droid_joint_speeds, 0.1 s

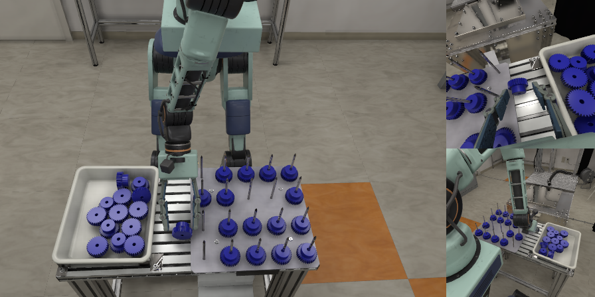R joints -5 69 -15 126 -15 -54 17, 500 -57 37, 62 1 -78, 1 -100 -1, 61. Torso joints 346. Base. Camera 958 -6 871, -64 6 -76, 5 100 4

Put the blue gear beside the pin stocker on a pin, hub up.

[0.03, 0.44, 0.10, 0.00, 0.35, -0.96, -0.22, 0.56, 0.000, 0.000, 0.000, 0.00]
